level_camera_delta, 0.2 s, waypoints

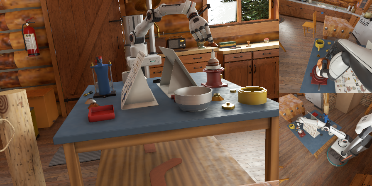R 426 101 1501, 40 91 -9, -20 -1 -98, 11, tips 25 43 155, 25 88 157, 9 63 94, -14 60 84, -31 58 76. Base. Camera 1097, -3 23 97, 99 11 0

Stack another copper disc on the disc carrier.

R503502501500500500489t500503498i501496498m500500498r499500499l500500499 B500500500
